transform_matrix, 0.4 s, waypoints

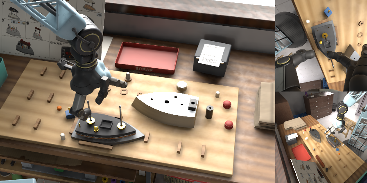R 479 -247 152, 1 -1 -100, 80 -59 1, 35, tips 0 -30 158, 30 123 158, 0 28 161, -30 122 159. Base. Camera -401 -324 1088, 71 -5 -71, -8 -100 -2
matrix: 0.595 0.804 0.007 0.479 0.804 -0.595 -0.014 -0.247 -0.007 0.013 -1.000 0.152; gripper: 0.035; thumb: 0.000 -0.030 0.158; index: 0.030 0.123 0.158; middle: 0.000 0.028 0.161; ring: -0.030 0.122 0.159
base: 0.000 0.000 0.000

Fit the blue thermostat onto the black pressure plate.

matrix: 0.398 0.917 0.005 0.508 0.917 -0.398 -0.016 -0.223 -0.013 0.011 -1.000 0.169; index: 0.030 0.124 0.158; ring: -0.030 0.125 0.157
